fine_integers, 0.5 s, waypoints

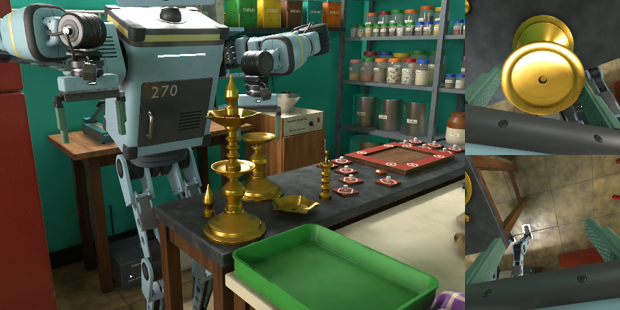R 477 -398 265, 0 0 -100, 0 -100 0, 110. L 421 88 177, 0 0 -100, -59 -81 0, 101. Base. Camera 1362 -653 449, -79 55 -26, 57 82 -2
47687,-39837,26476,-31394,2,-68,11000,42058,8821,17679,-29827,9730,11,10063,0,0,0

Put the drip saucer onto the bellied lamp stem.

47683,-39831,26485,-31428,-3,-12,11000,42021,8804,16602,-29894,9599,-45,9098,8,-50,-5
